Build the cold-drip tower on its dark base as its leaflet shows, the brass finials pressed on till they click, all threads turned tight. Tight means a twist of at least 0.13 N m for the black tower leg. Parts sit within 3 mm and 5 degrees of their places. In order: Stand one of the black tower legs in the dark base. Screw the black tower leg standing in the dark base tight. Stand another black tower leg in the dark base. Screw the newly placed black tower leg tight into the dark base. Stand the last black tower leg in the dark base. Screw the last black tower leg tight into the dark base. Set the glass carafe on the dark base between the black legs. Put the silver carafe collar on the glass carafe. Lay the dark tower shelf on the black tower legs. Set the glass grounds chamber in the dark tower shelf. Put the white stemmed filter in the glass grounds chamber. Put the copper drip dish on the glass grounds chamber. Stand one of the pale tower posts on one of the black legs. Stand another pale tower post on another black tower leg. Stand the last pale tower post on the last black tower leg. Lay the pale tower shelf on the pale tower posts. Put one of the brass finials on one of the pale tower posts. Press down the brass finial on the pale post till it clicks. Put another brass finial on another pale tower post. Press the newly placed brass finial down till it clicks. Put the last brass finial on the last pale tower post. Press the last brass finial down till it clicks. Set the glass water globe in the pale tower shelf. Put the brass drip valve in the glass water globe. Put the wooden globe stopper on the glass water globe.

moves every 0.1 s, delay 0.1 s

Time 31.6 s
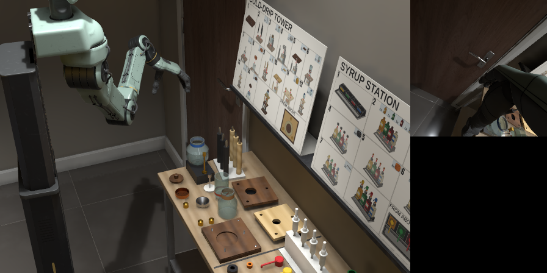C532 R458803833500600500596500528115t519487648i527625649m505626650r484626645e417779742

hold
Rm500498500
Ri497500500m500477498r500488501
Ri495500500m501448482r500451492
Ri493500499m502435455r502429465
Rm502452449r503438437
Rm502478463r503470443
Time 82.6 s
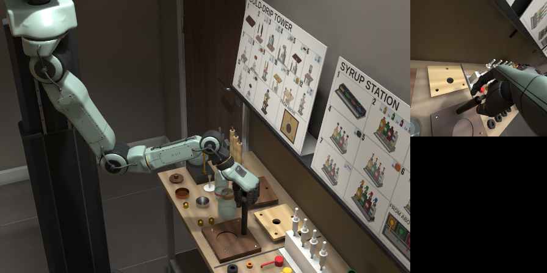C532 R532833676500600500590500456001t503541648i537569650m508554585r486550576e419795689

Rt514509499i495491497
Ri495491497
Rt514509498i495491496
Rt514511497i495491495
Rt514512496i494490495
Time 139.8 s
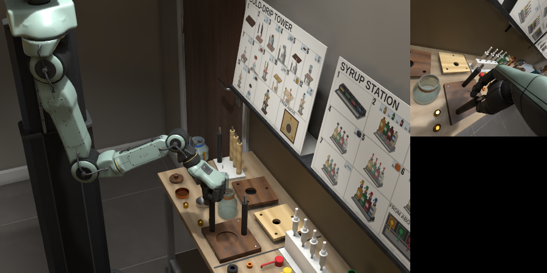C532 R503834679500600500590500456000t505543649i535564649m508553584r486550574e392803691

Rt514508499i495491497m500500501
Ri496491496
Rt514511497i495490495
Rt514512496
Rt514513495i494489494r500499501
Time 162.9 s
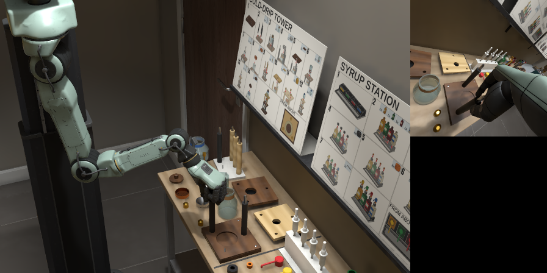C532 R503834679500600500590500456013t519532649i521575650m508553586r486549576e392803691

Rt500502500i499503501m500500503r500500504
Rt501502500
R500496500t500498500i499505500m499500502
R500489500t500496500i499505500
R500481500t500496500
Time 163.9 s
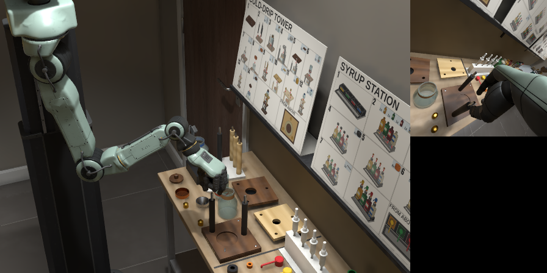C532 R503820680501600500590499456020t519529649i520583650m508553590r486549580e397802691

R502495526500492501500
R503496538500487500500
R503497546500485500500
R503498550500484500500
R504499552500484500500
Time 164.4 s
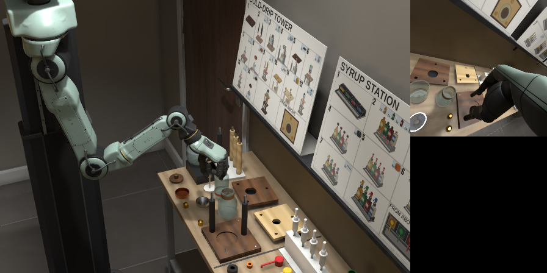C532 R504818698500600499597500476020t519529649i520583650m508553590r486549580e399802693

R504499552501484500500
R504499552501484500500
R504499552500484500500
R504499551500484500500
R504498552501484500500
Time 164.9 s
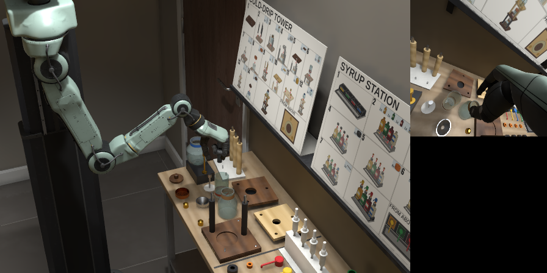C532 R507817727500600498600500506020t519529649i520583650m508553590r486549580e403800699

R504497552501484500500
R504498551501484500500
R504498551501484500500
R504498552501484500500
R504499552501484499500
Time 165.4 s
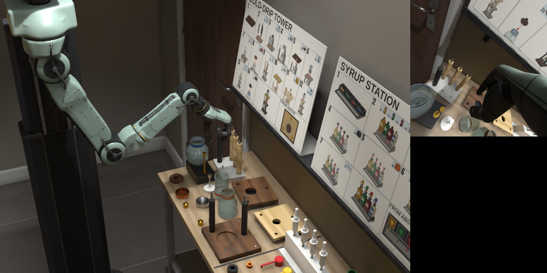C532 R509816756500600498593501537020t519529649i520583650m508553590r486549580e411797708

R504501551501484500500
R504502550502483500500
R504504549502484500500
R504507545502486500500
R503510538502488500500
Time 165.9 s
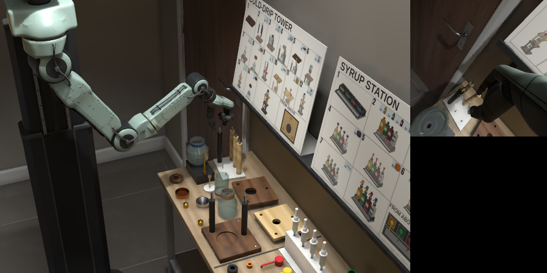C532 R511817785500600499578501563020t519529649i520583650m508553590r486549580e421790719

R502511527502491500500
R501511514501495500500
R501509505501498500500
hold
R500501500
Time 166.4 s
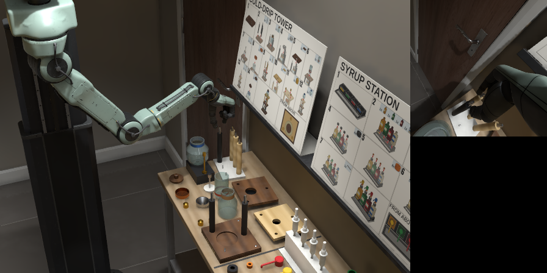C532 R511823795499600500569501572020t519529649i520583650m508553590r486549580e425786724

hold
hold
R500500499
hold
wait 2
R500506501
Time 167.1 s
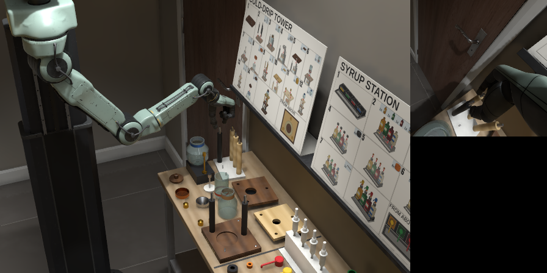C532 R511823795500600500569500572020t519529649i520583650m508553590r486549580e424786724

R501513501
R501517500
R500517500
R499518500
R500518500
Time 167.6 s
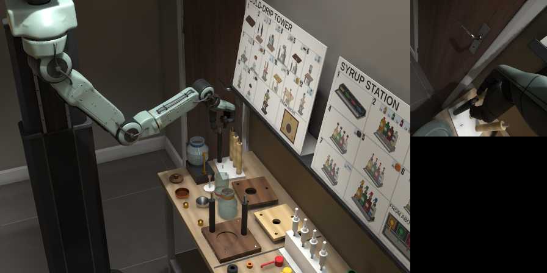C532 R512830795499600500569500572020t519529649i520583650m508553590r486549580e424786723

R500515500
R499511500
R499506500
hold
hold
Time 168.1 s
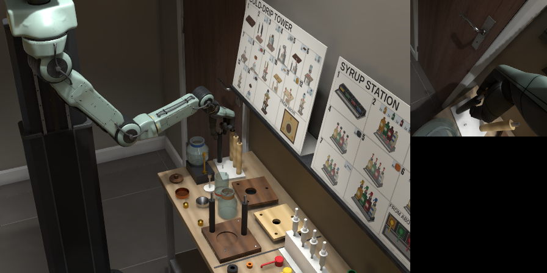C532 R512837795499600500569500572020t519529649i520583650m508553590r486549580e423787723

hold
Rt500505500i500495500
Rt500506500i500494500
Rt500506500i500494500
Rt500505500i501493500
Rt500505500i501494500
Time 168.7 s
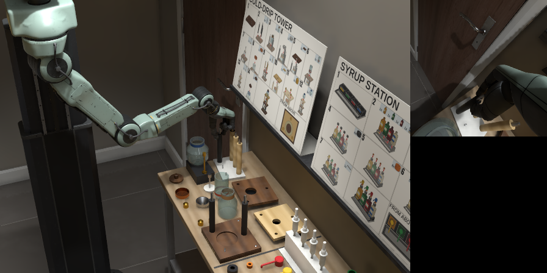C532 R512837795500600500570500572012t519534649i520578650m508552590r486549580e423787723

Rt500505500i501494500
Rt500503499i500496499
Rt501508497i501491497m500500498r500500498
Rt501514496i502485495m501500496r500500496
Rt502516495i503485495
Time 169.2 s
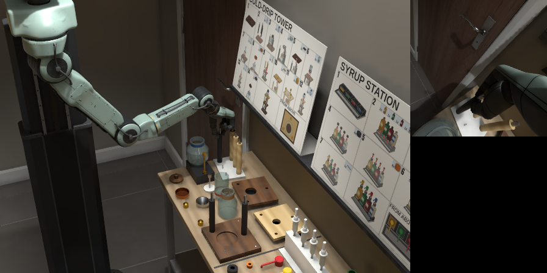C532 R512837795500600500570500572008t519536649i521574651m507552590r486549580e423787723

Rt502517495i503485495m500500496r500500496
Rm500500496r500500497
Rm500500496r500500497
Rm500500496r500501497
hold
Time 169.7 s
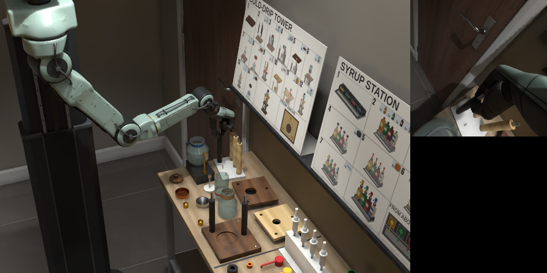C532 R512837795500600500570500572006t519538648i522573650m508553583r486549574e423787723

R500495499m500500496r500501497
R500487499
R500480498m500500497r500501497
R501476495m500501497
R501474485
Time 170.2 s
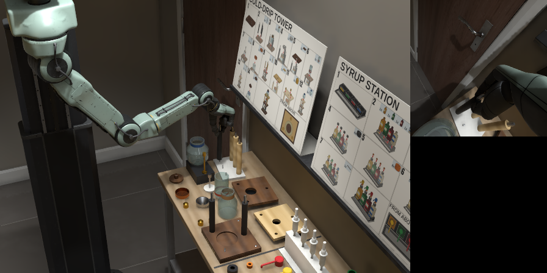C532 R512832795500600500570500572006t519538648i522573650m508553578r486550570e423787723

R501471471t503515496r500501499
R502472460
R503474454
R503476452
R502479451
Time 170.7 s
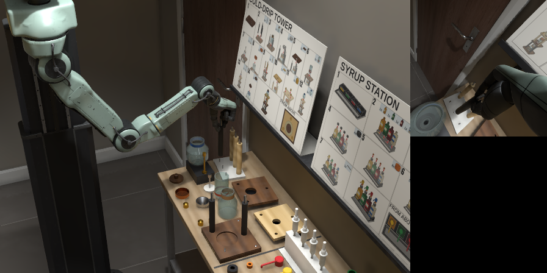C532 R513817778500600501570499572007t519537648i522573650m508554576r486552568e423789716

R503481450
R503484449
R503486448
R503488448
R503490447
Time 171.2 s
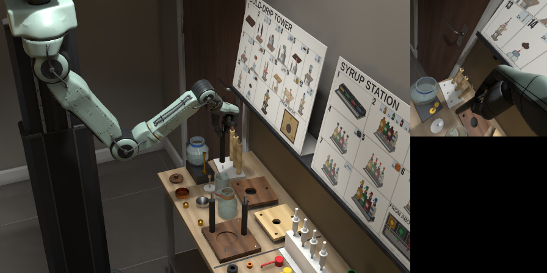C532 R514807751500600501570499572007t520537648i522573650m508554576r486552568e424791705

R502493446
R502496446
R502499446
R501501446
R501504447
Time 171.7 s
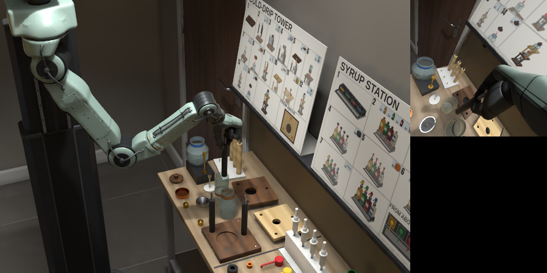C532 R515804721500600501569499572007t520537648i522573650m508554576r486552568e425792693

R501507448
R500509448t503516496i501485495
R499512449
R499514449
R499516450
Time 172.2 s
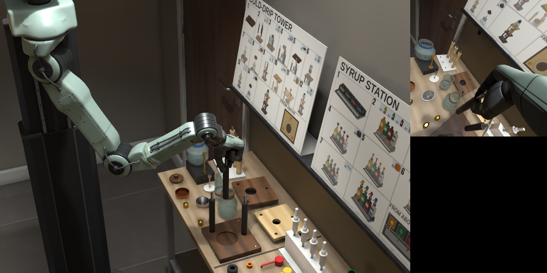C532 R516808692500600501569500572007t520537649i521573650m508554575r486552568e424792681

R499519451
R498521451
R497522453
R497522459
R497521466
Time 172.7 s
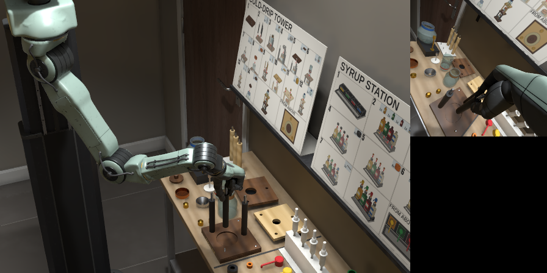C532 R515819665499600501569500572007t520537649i521573650m508554575r486552568e423790671

R498517475
R499512485
R499507493
R499503498
hold
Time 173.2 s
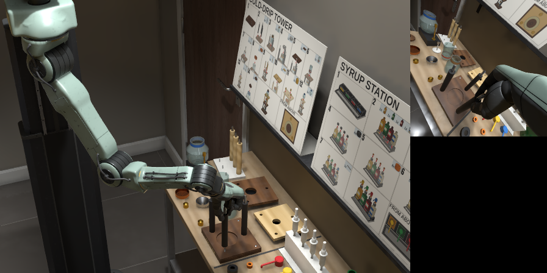C532 R514828652499600501569500572007t520537649i521573650m508554575r486552568e423789666

hold
hold
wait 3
R500501500
R500503500
R501505500
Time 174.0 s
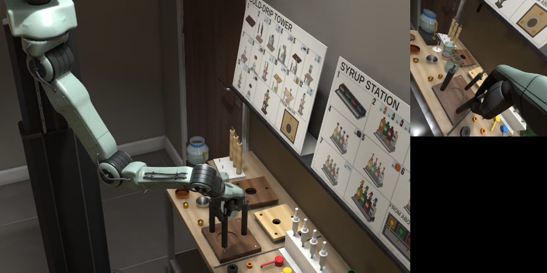C532 R514828652500600500570500572007t520537649i521573650m508554575r486552568e422789666

R501505500
R501505500
R500505500
R500505500
R500505500
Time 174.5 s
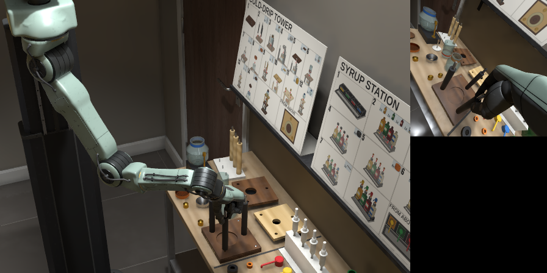C532 R514831652499600500569500572007t520537649i521573650m508554575r486552568e422790666

R500505500
hold
hold
R500499500
hold
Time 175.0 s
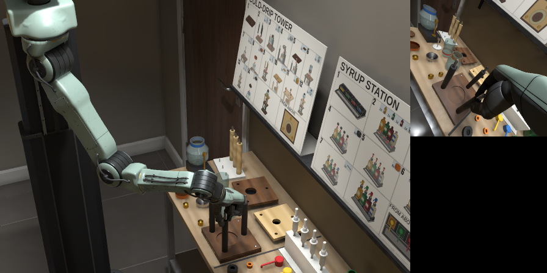C532 R514833652499600500570500572007t520537649i521573650m508554575r486552568e422790666

hold
R500500500t503519494i503483494
R500501500t503521493i503481493
hold
Ri503480493
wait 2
Rt501508498i501492498m500500501r500500501
Rt500496500i500504500m500500503r500499502
Rt498496500i502505500m500500504r500499503
Rt493498500i507503500r500499503
Rt488502500i512498500m500500503r500500503
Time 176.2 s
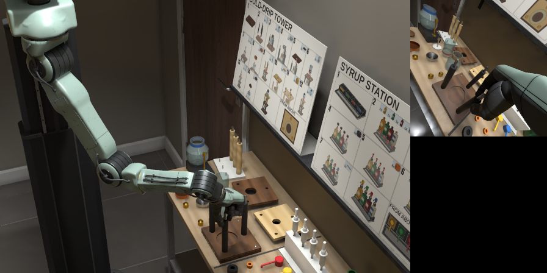C532 R514834652500600500569500572012t519534649i522576650m508554579r486551570e422790666

Rt485507500i513493500
Rt490508500i509492500m500500502r500500502
Rt499510500i501490499
Rt509513499i495487497m500500501
Rt513515498i493484495m500500501r500500501
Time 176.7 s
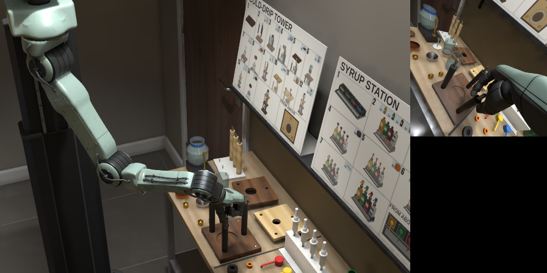C532 R514834652500600500569500572000t505543649i536567650m508554581r486551573e422790666

Rt514509499i494489496
Rm500500501
Rt514509498i494489495
Rt514511496i494488494r500500501
Rt514512496i494488494
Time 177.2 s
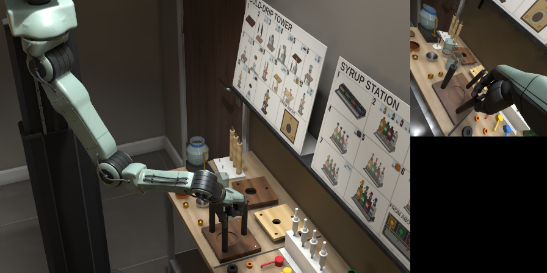C532 R514834652500600500569500572000t509541650i532568651m508554583r486551574e422790666

Rt514514495i494487494m500500501
Rt513515495i495486494
hold
Ri498484495
R499499501t503499500i497501500
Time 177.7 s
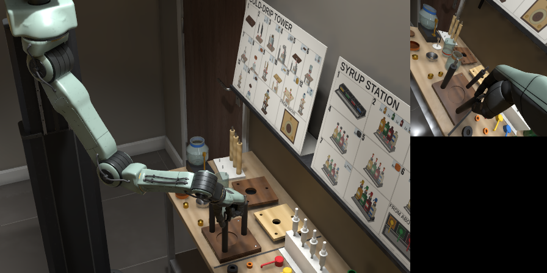C532 R514834652500600500569500572006t517538649i523572650m508554584r486551575e422790666

Rt502496500i499504500
Rt501496499i501505499
Rt497498499i505503499
Rt490502500i510499500
Rt485506500i513495500
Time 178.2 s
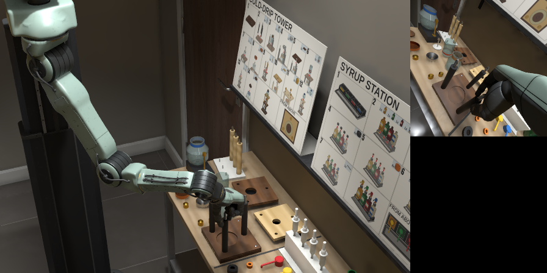C532 R514834652500600500569500572013t518533649i524577650m508554584r486551575e422790666

Rt487508500i512493500
Rt495509499i504491499
Rt505512499i497488498
Rt512515498i492484496
Rt515510499i494489496
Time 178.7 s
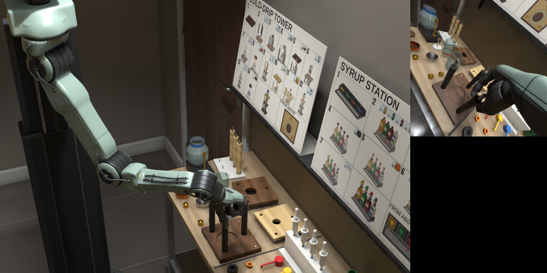C532 R514834652500600500569500572000t506543649i535566650m508554584r486551575e422790666

hold
Rt514510498i495490495
Rt513511497i494489495
Rt513512496i493488495
Rt514513496
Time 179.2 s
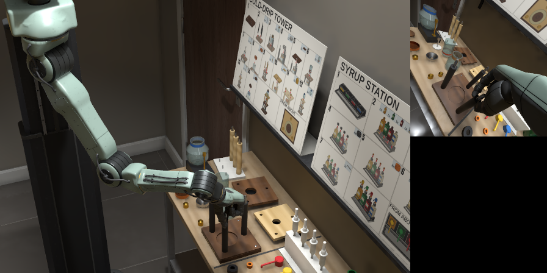C532 R514834652500600500569500572002t510540649i531569650m508554584r486551575e422790666

Rt513515495i495487494
Rt513517495
Ri498485494
Rt504500499i497501500
Rt502498499i498503500
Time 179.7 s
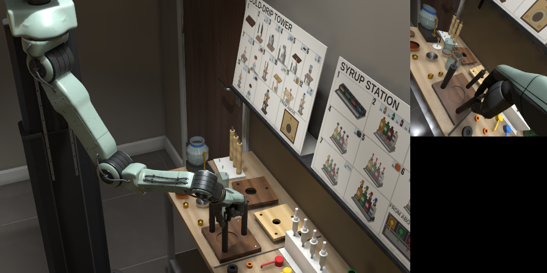C532 R514834652500600500569500572006t518537649i523572650m508554584r486551575e422790666

Rt501496499i499505500
Rt499498500i502504500
Rt493500500i508501500
Rt487504500i512496500
Rt486508500i513493500
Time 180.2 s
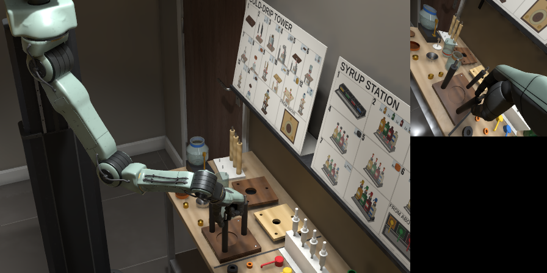C532 R514834652500600500569500572012t515534649i526576650m508554584r486551575e422790666

Rt492509500i508492500
Rt501511499i500490498
Rt510514498i494486496
Rt513515498i493485495
Rt514509499i495489496
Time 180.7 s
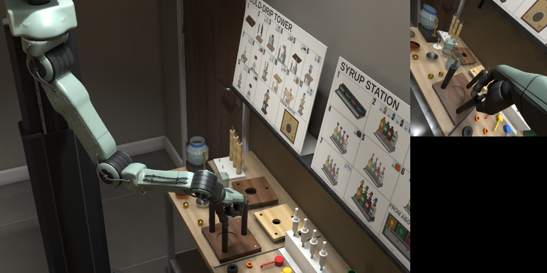C532 R514834652500600500570500572000t506544649i534566650m508554584r486551575e422790666

Ri495489496
Rt514510498i494489495
Rt514511497i493489495
Rt515512496
Rt514513495i494487494
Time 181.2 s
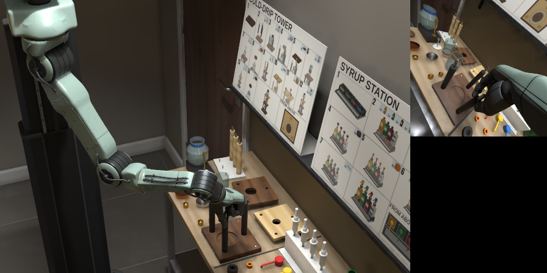C532 R514834652500600500569500572002t511541649i529569650m508554584r486551575e422790666

Rt513515495
Ri497486494
Rt510518495i499485495
Rt503499499i498502500
Rt501496499i499505500
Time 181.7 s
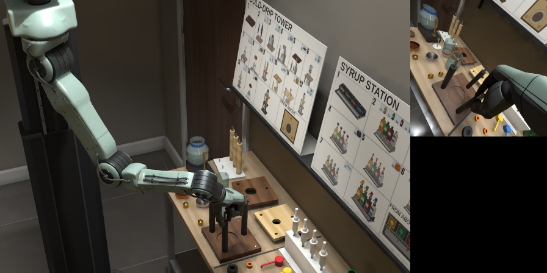C532 R514834652500600500569500572007t519537649i521572650m508554584r486551575e422790666

Ri501505500
Rt495499500i506502500
Rt489502500i511498500
Rt485507500i513494500
Rt488508500i510492500
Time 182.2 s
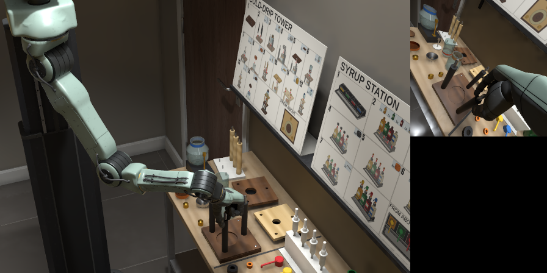C532 R514834652500600500569500572011t512535649i529575650m508554584r486551575e422790666

Rt497510500i503491499
Rt507513499i496487497
Rt513515498i493485495
Rt514509499i494489496
Rt514509499
